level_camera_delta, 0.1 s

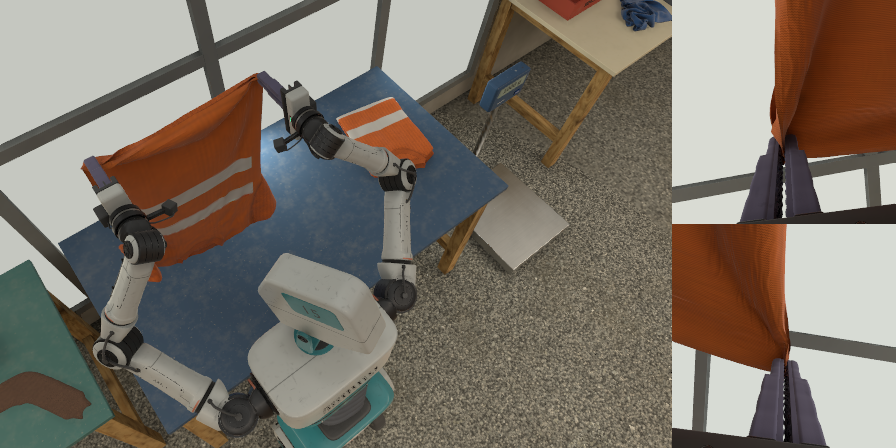R -149 923 919, -60 9 80, -5 -100 8, 3. L -498 923 658, -60 8 80, 5 100 -7, 4. Base. Camera 1684, 2 87 49, 100 -3 0

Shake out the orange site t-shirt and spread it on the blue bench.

R500500500500500500498 L500500500500500500499 B500500500
